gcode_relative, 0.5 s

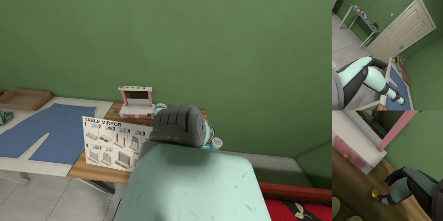R 144 -650 62, 0 0 -100, 9 -100 0, 38, tips 13 14 105, 18 65 105, 3 65 106. L 406 108 363, 48 -88 1, -84 -46 29, 81, tips 13 10 103, 18 -89 104, 3 -89 105. Base. Head -80 45. Camera 29 -82 721, 9 -70 -71, -98 -17 5

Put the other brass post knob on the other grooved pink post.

T1 G91 G1 X-0.1 Y-1.3 Z-24.5 A0.0 B0.0 C0.0 S38.5
